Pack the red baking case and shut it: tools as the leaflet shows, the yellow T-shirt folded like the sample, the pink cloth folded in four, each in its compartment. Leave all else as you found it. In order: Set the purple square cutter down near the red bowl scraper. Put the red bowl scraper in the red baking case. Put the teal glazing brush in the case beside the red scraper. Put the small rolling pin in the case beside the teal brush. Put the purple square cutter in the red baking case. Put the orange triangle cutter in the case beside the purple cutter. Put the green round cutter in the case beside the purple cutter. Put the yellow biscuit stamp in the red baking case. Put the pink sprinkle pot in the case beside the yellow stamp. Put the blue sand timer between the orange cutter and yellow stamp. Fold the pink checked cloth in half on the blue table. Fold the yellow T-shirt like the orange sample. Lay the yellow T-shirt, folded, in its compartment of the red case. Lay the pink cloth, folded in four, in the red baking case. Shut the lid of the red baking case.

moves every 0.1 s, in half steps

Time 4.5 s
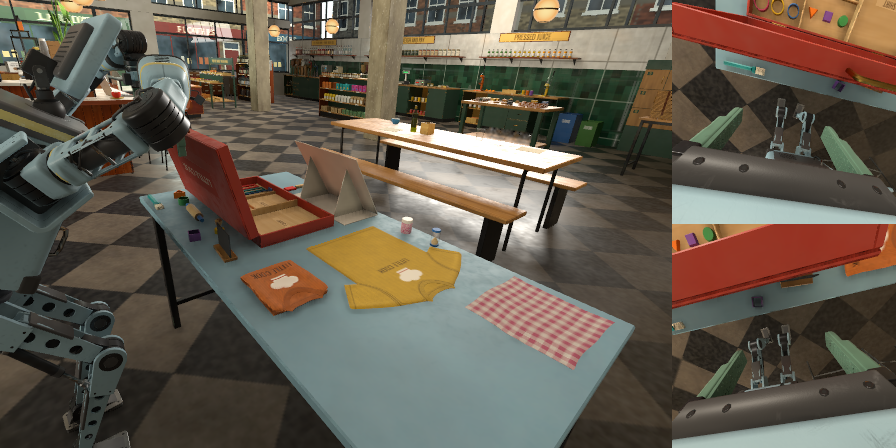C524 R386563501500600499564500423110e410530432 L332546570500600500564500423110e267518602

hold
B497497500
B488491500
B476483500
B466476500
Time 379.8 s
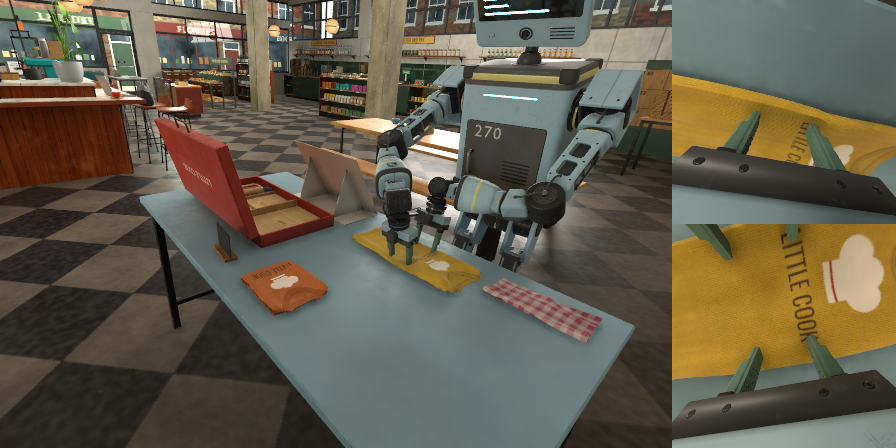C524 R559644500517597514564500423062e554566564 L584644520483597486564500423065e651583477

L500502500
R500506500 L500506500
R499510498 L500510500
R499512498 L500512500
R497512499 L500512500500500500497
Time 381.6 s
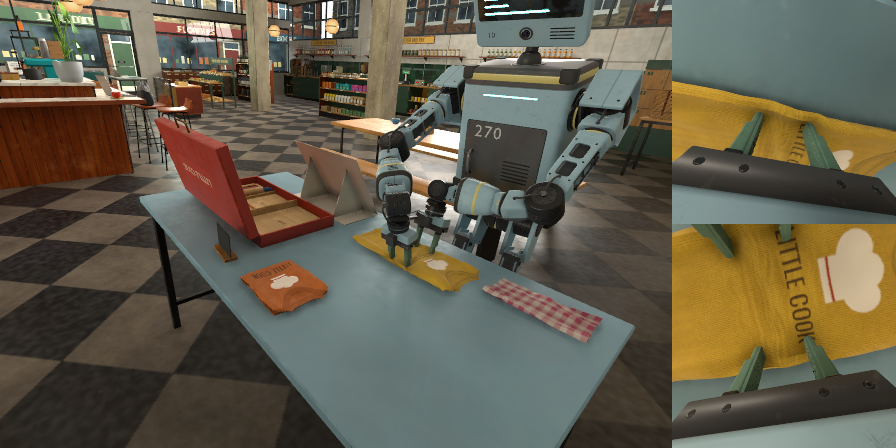C524 R559647499517597514564500423055e555567563 L583647521483597486564500423055e651584478

L501508497
R501506502500500500503
R501506502500500500494 L501506497500500500494
R499508503500500500490
L501508497
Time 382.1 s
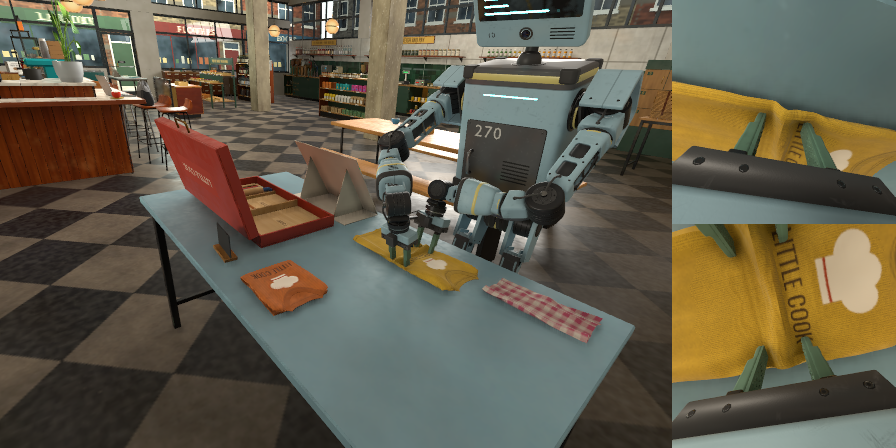C524 R559647499517598514564500423048e555567563 L583647521482597486564501423050e651584478

R501508502500500500503
R501508502500500500495 L501508497499500498492
hold
R499510503
L503508496499500498503
R499508503502500499492 L503508496500500500494
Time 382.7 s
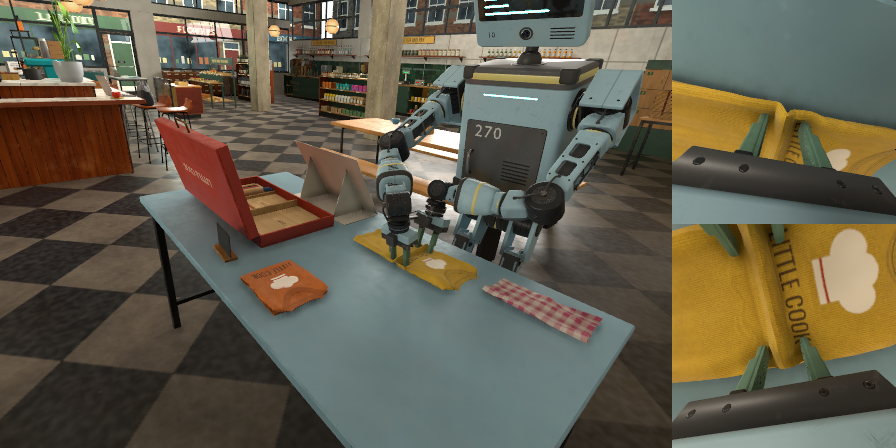C524 R559647499517598514564500423043e555567563 L583647521483597486564500423043e651584478

hold
hold
L501508497499500498500
R500508500500500500494 L501508497499500498493
hold
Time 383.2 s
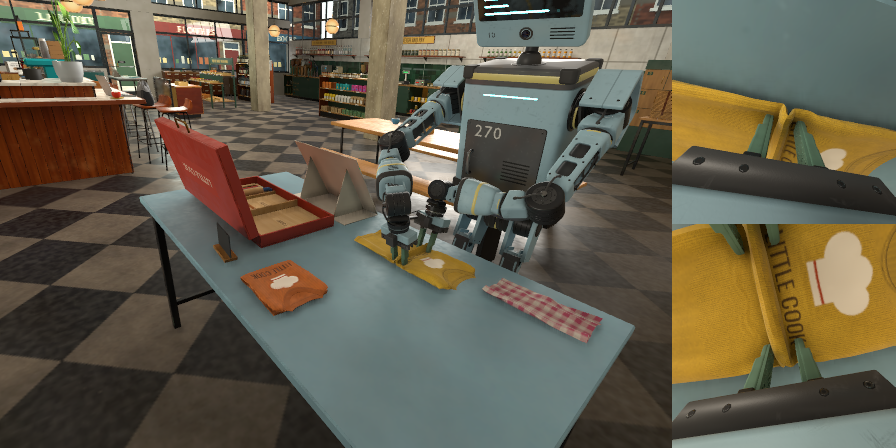C524 R559647499517597514564500423031e555567563 L584647521482597486564501423030e651584478

R501508502500500500492 L501506497499500498493
L501508497
R499510503500500500494 L501508497500500500493
hold
R499508503500500500492 L501508497499500498493
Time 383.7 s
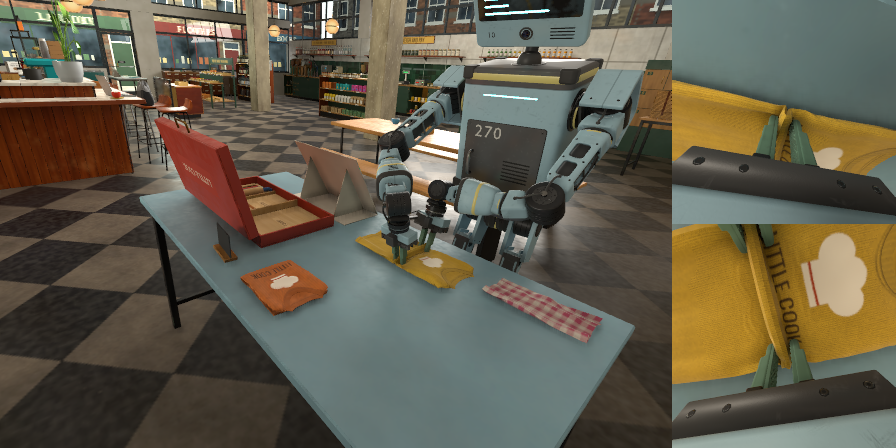C524 R559647499517598514564500423012e555567563 L584647520482597486564501423013e651584478

hold
R501510502502500499496 L501508497500500500494
L501508497500500500494
R501508502
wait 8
R501510502
hold
hold
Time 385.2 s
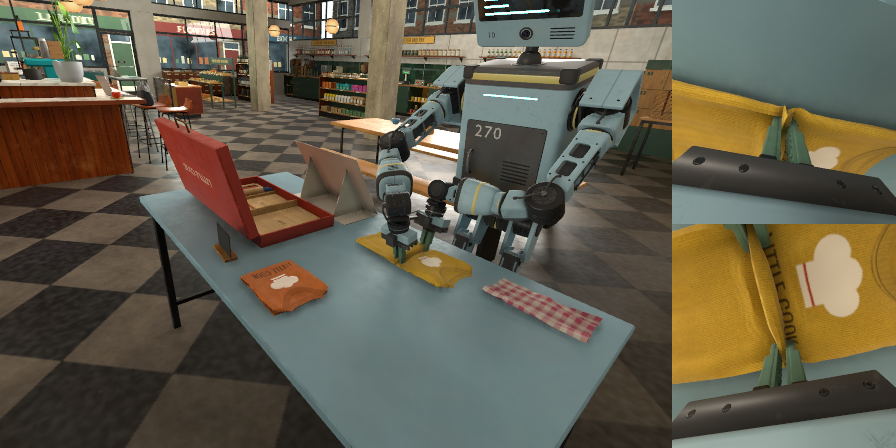C524 R559647499517597515564500423008e556567563 L583647521482597486564501423009e651584478

hold
R501508502
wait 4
R501510502
hold
hold
R501508502
hold
hold
R501510502
hold
R501508502
hold
hold
R501510502
hold
R501508502
hold
hold
R501510502
hold
hold
R501508502
hold
hold
hold
R501510502
hold
hold
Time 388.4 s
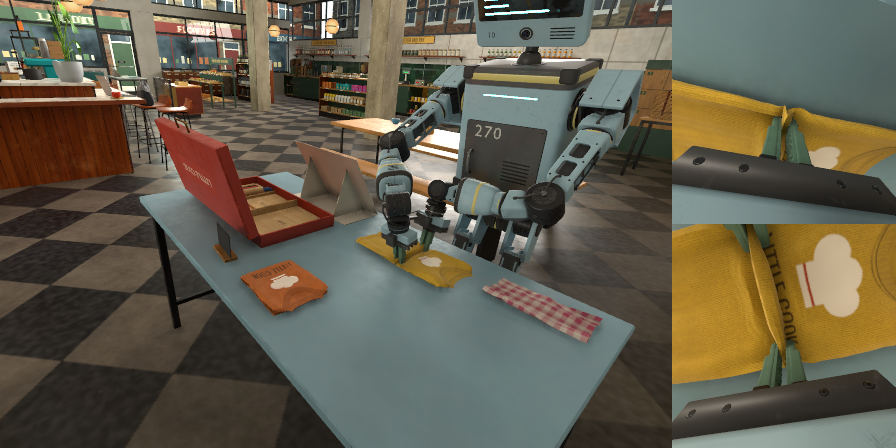C524 R559647499517597515564500423008e556567563 L583647521482597486564501423009e651584478

R501508502
hold
hold
R501510502
hold
R501508502
hold
hold
R501510502
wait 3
R501500502 L501500497
R501492502 L501490497
R498478501 L501478497
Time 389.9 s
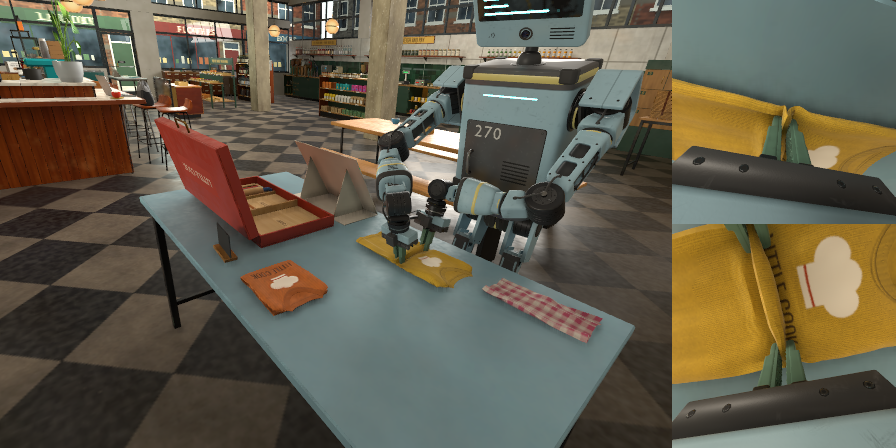C524 R559646499517597515564500423008e555567563 L584646520483597486564500423008e651584478

R500466500 L500468500
R500464500 L501466502
R500468500 L501466502
R500468500499500498500 L500466500
R501466502 L500466500
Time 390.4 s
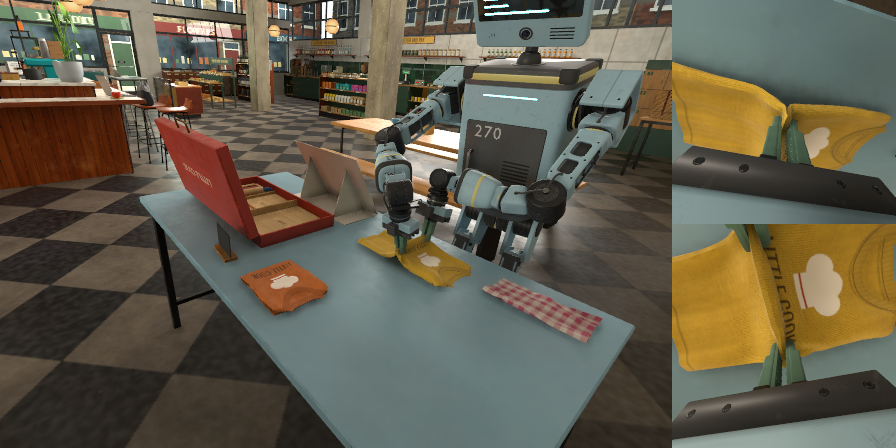C524 R559636499517597514564500423008e551563565 L583636520482597486564500423008e650581475

R501466502 L500466500e487480487
R500468500 L500466500e480470483
R500468500 L500466500e485474488
R500466500 L501468502e490482494
R501474502 L501476502
